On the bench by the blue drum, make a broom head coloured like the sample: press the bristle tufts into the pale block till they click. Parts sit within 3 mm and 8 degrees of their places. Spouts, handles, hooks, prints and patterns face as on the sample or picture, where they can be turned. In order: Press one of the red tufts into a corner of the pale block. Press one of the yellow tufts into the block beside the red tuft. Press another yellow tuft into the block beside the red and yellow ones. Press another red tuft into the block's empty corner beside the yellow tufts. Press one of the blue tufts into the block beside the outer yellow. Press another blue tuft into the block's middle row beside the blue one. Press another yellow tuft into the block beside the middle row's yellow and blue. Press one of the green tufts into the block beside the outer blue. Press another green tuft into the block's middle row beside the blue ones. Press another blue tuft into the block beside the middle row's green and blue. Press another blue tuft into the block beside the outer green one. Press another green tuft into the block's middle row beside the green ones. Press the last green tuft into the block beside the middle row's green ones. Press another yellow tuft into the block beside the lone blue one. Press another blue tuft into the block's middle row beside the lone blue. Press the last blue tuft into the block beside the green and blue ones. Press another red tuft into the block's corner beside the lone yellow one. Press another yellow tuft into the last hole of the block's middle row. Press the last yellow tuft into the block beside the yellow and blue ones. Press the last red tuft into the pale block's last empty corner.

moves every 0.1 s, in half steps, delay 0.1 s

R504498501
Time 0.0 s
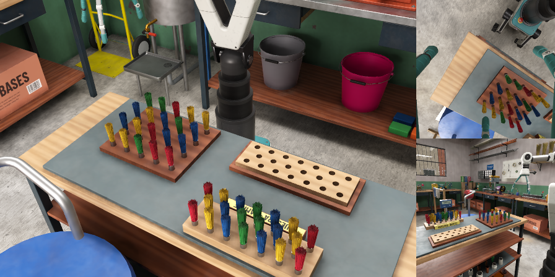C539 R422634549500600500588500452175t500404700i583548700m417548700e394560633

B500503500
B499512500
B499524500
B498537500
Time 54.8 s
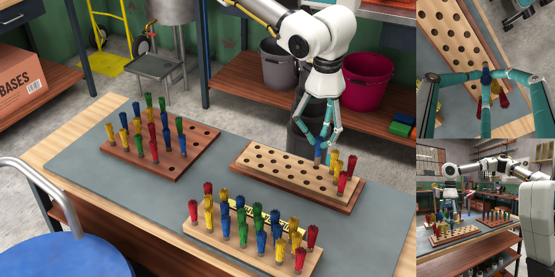C539 R558673453502600500600498495014t500488698i512507699m489507699e492583513

R502504500
R502510500
R502516502
R502520502
R504524501500500502500
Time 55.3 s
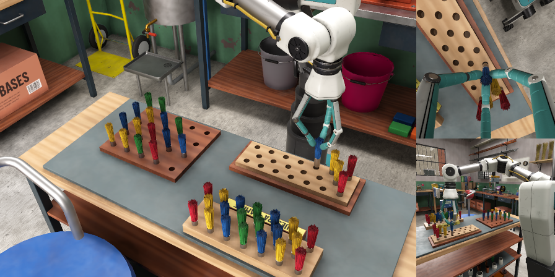C539 R558674453502600500600498495014t500488698i512507699m489507699e492583513

R504528501
R504528501
R504526501
R502524502
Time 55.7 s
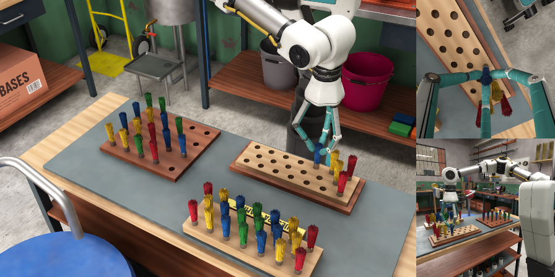C539 R558679453502600500600498495014t500488698i512507698m489507699e492586512

R502526502
R502526500
hold
hold
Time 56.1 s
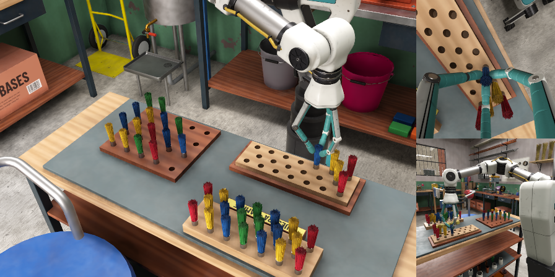C539 R558680453502600499600498495013t500488698i512507698m489507698e492586512

hold
R502512500t500510497i487492496m513492496
R502502502t500500501i500500501m500500501
R502500502t500499500i501500500m499500500
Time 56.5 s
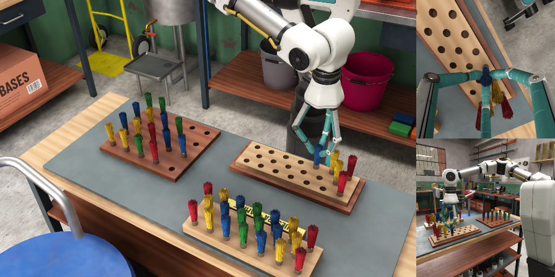C539 R558680453502600499600498495013t500488698i512507698m489507698e492586512

R502498502t500498500i501501500m499501500
R502494502t500498499i501501499m499501499
R502486502t500498500i502501500m498501500
R502476500t500498500i502501500
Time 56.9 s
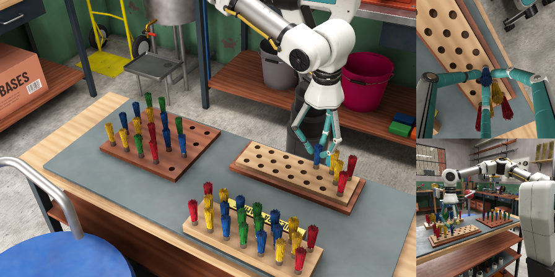C539 R558680453502600500600498495019t500485698i514508698m487508698e492586512

R500462502i501500500
R489448504t500497501i502501501m498501501
R474438509t500497501i502501501m497501501
R440448515t500497501i502501501
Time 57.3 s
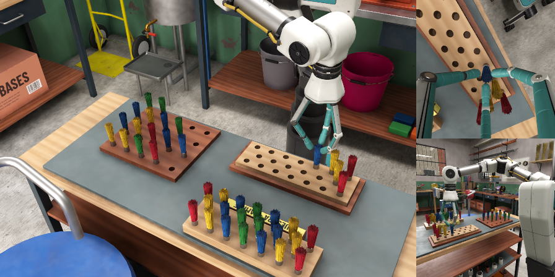C539 R557674453502600499600498495024t500482699i516509698m484509699e491583514

R406466522m498501500
R380484528t500498500i501501500
R370494531m499501500
R369496533502500502500i501501500
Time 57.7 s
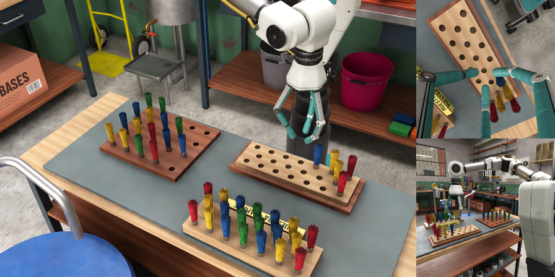C539 R545669456502600499600498495028t500480699i517510699m482510699e482581520

R370498531e419508568
R370498531e425506571
R368498531
R368498531
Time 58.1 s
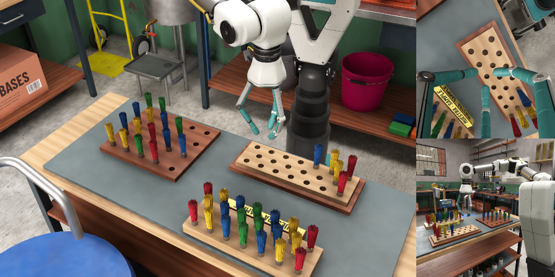C539 R524669461501600499600499495030t500478699i518511699m482511699e469582531

R368498531
R368500531
R368498531
R370498531
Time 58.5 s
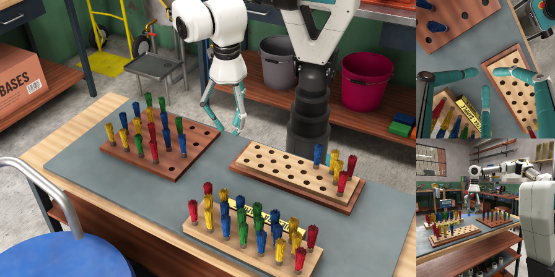C539 R500669466501600500600499495030t500478699i518511699m482511699e456585546

R370502531502500502500
R384510530e462522558
R401520525e471520545
R435528518
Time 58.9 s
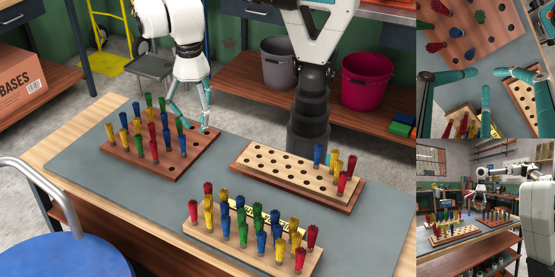C539 R480670471501600500600499495030t500478699i518511699m482511699e449589556

R466532510
R487524504
R498512502500498502500
hold
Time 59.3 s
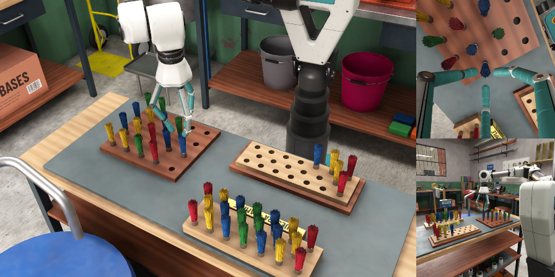C539 R473674473501600500600499495030t500478699i518511699m482511699e448591558

R504500501
hold
hold
hold
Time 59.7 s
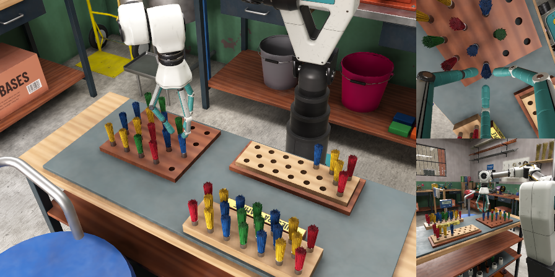C539 R473675473500600500600500496030t500478699i518511699m482511699e448591558

R504508503
R504520503
R504530503
R502532502t500502500i499499500m502499500
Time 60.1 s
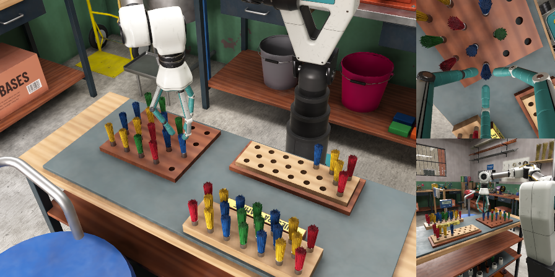C539 R473677473500600500600500496030t500478699i518511699m482511699e447591557

R502528500t500507500i494496500m503498500
R502520500t500509500i493495500m503498500
Rt500504500i497498500m503498500
Rt500503500i497498500m503498500
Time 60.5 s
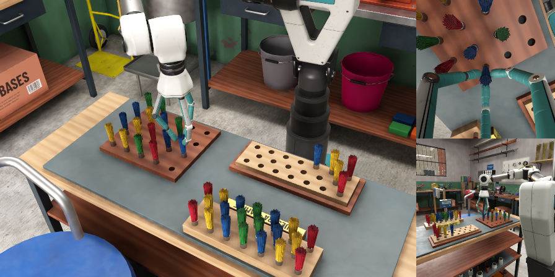C539 R473681473500600500600500496019t500486699i513507699m485509699e447593557

Rt500499500i501501500m504498500
R504494501t500507498i491495497m508495497
R504482501t500515494i481489492m518490492
R504466501i480489492
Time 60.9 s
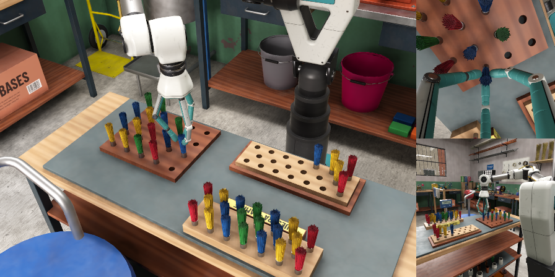C539 R473681473500600500600500496015t500487699i512507699m487507699e447593557

R508440500t500514495m517490493
R517420495i481489492m517489493
R550418485500502500500i480488491m518489492
R587432472t500514495m519489492e535464458
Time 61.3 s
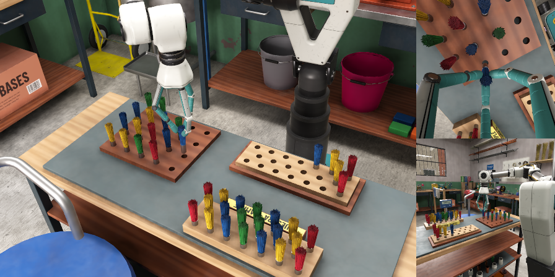C539 R474673472500600500600500496014t500488698i512507699m487508699e448591557

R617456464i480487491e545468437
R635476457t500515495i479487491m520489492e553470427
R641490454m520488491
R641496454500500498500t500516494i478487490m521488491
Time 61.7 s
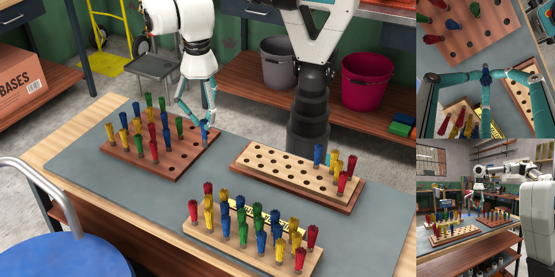C539 R494666466500600500600500495014t500488698i512507699m487508699e457584546

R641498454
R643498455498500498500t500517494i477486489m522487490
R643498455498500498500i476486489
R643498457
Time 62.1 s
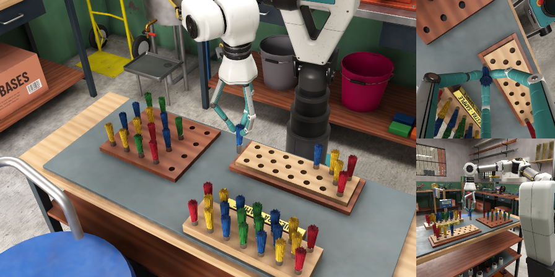C539 R513666459501600500600499495014t500488698i511507699m487508699e465583536

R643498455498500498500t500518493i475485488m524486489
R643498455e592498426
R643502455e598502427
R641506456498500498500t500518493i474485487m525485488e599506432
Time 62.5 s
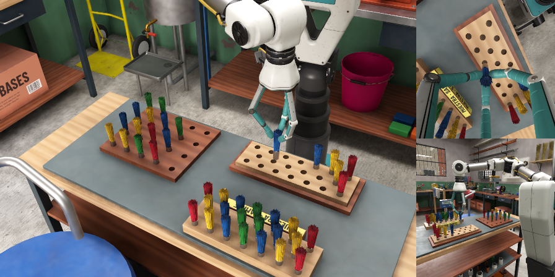C539 R538666451501600500600499495014t500488698i511507699m487508699e482582520

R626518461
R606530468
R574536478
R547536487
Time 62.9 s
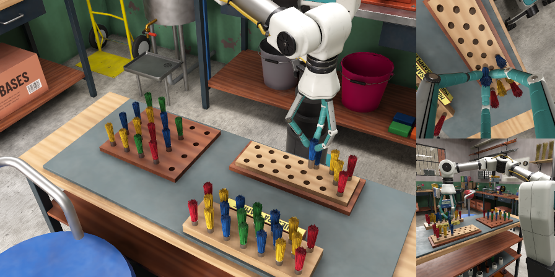C539 R554669445502600500600498495014t500488698i511506698m487508698e493583513

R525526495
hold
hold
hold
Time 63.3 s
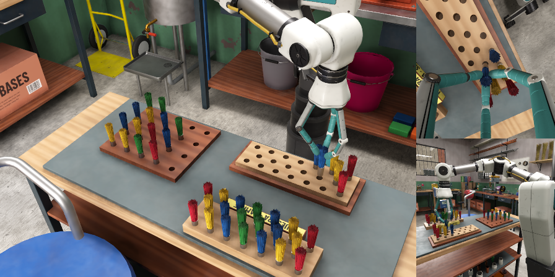C539 R558673444502600500600498495014t500488698i511506698m487508698e497586510

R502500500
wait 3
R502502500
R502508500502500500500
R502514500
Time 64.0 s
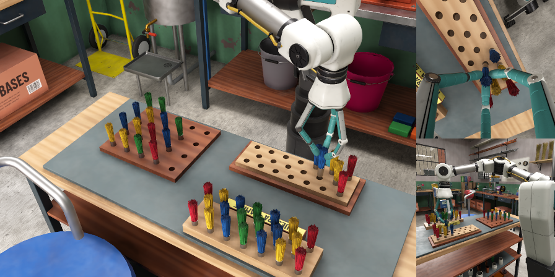C539 R558674444502600500600498495014t500488698i511506698m487508698e497586510

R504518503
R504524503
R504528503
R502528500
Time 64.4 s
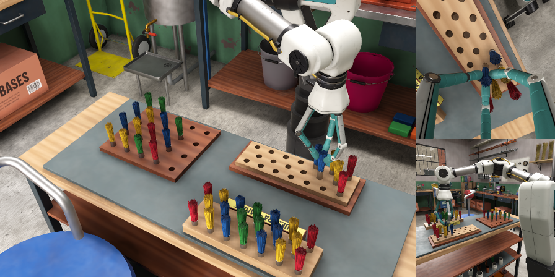C539 R558678444502600501600498495014t500488698i511506698m487508698e497588509

R502526500
R502524500
R502526502
hold
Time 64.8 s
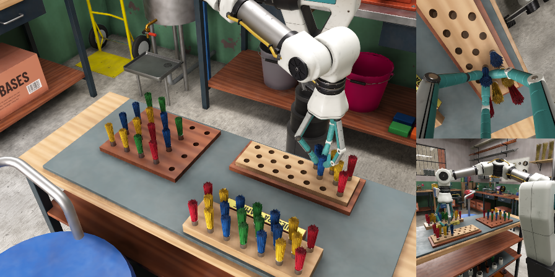C539 R558680444503600500600497495013t500488698i511506698m488507698e497589508

R502524500
hold
hold
R502510500t500510497i487493496m512493496
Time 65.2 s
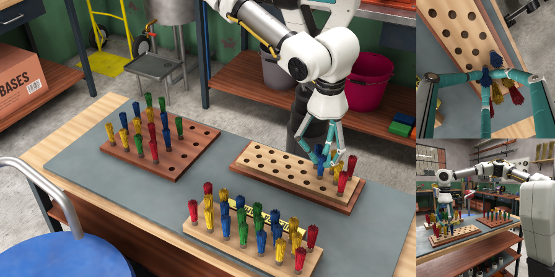C539 R558680444503600500600497495013t500488697i511506697m488507698e497590508

R502502500t500501500i500500501m500500501
R502500500t500499500i501500500m499500500
R502498500t500498500i501500500m499500500
R504494503t500498500i501501500m499501500
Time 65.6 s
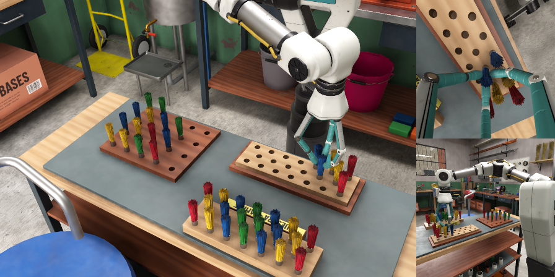C539 R558680444502600501600498495017t500486698i513507698m486508698e497590508

R504486503t500498500i501501500m498501500
R502474502t500498500
R500462502t500499500m499500500
R488446508
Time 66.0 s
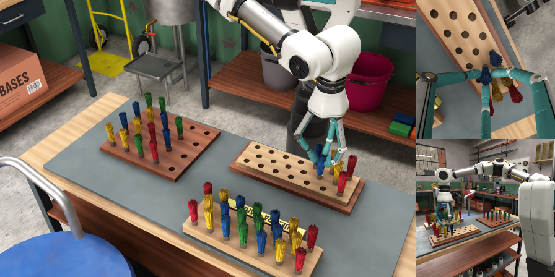C539 R558678444502600501600498495021t500484698i515508698m484509698e497588508

R472438517
R442448536500500502500i501500500
R412466554t500497501i502501501m499501501
R390482564t500496502i503502501m498501501
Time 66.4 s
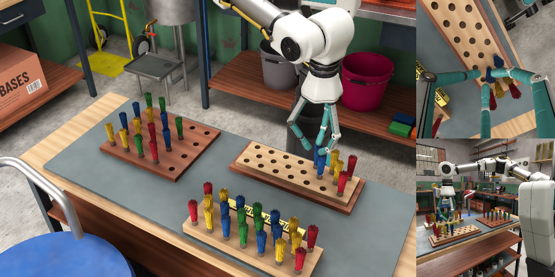C539 R550670448502600500600498495022t500483698i515508698m484509698e490583514

R378492570m498501501
R376496571t500498501
R376498573t500499500i501501500m499501500e401496587
R378498574t500499500
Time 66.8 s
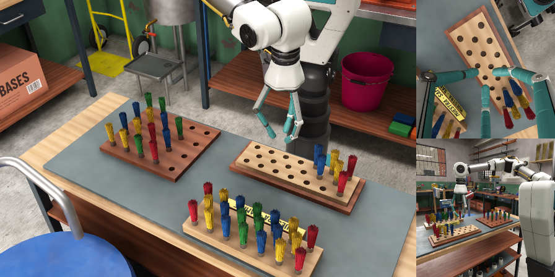C539 R533669458502600500600498495028t500480700i518510699m483510699e477582524

R376500571
R378498572
R378498572
R376498571502500502500
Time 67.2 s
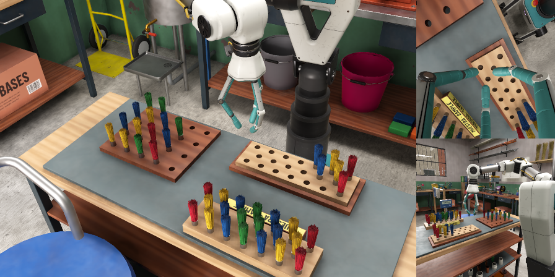C539 R513669469502600500600498495029t500479699i518511699m482511699e463582539

R376498571
R376498571e438520608
R378498572
R378498574
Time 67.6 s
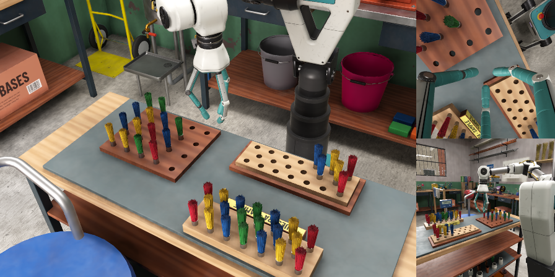C539 R493669480501600500600499495029t500479699i518511699m482511699e451585556

R378498572
R376498571
R376500571e467536606
R376498571
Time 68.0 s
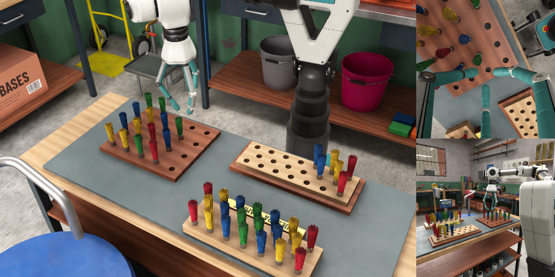C539 R471669493501600500600499495029t500479699i518511699m482511699e442591577

R378500570
R392508564
R408518553499500504500
R437528539
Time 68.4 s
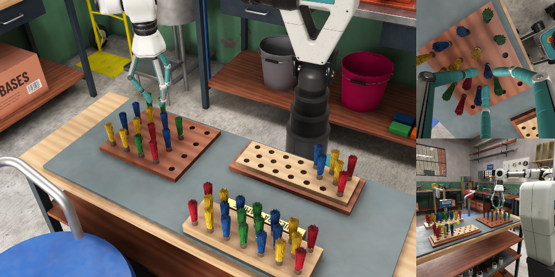C539 R454669502501600500600499495029t500479699i518511699m482511699e440596588

R467532522
R488526510
hold
hold
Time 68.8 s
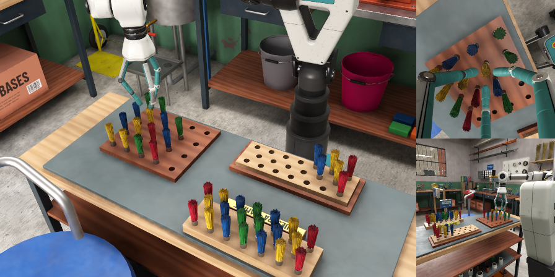C539 R448675506500600500600500496029t500479699i518511699m482511699e438600594

hold
hold
R504510501
R504520501
R504530501
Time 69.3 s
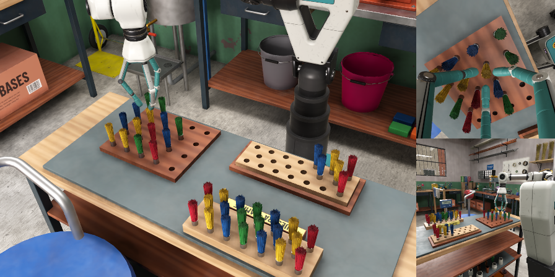C539 R448676506500600500600500496029t500479699i518511699m482511699e438601594

R502532500t500503500i498499500m502499500e494526501
R502526500500500500500t500505500i496498500m504498500
R502518500t500505500
Rt500505500i496498500m504498500
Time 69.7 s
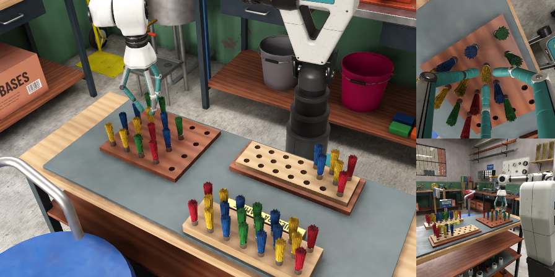C539 R448681506500600500600500495023t500483699i516509699m484509699e437604594

Rt500504500i496498500m504498500
Ri496498500m504498500
R504494503t500507498i491495497m508495497
R504484501t500515494i482489492m518489492
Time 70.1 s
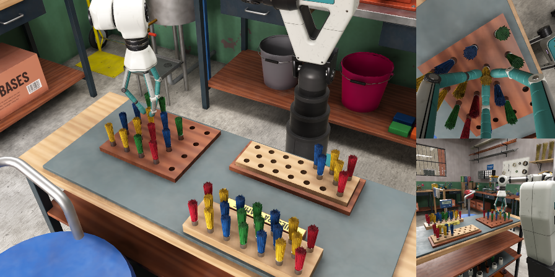C539 R448681506500600500600500496018t500486700i513508700m487508700e437604594

R504468501t500520491i475485488m525485488
R502440500t500518492i476486489m524486489
R504414501t500518493i475485488m526486488
R509390496i474484487
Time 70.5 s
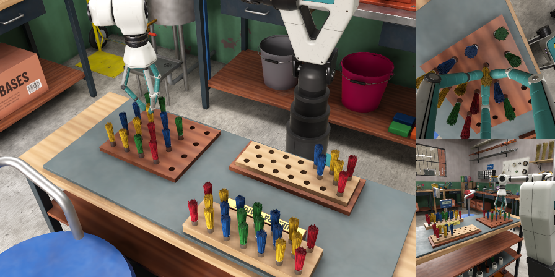C539 R448676506500600500600500495014t500489698i512508699m488507699e438602594

R520376490e513452484
R549388471
R576412454
R602448438
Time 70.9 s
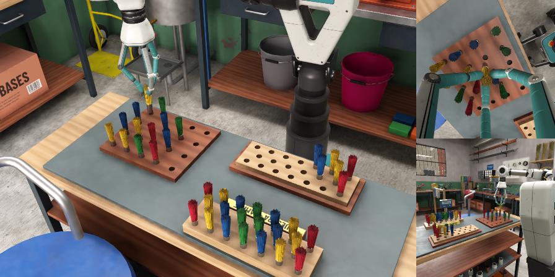C539 R450661504500600500600500495014t500489698i512508699m488507699e439597592

R616476429
R622494426500500498500m527487487
R625504425e529470402
R627506425e533472403
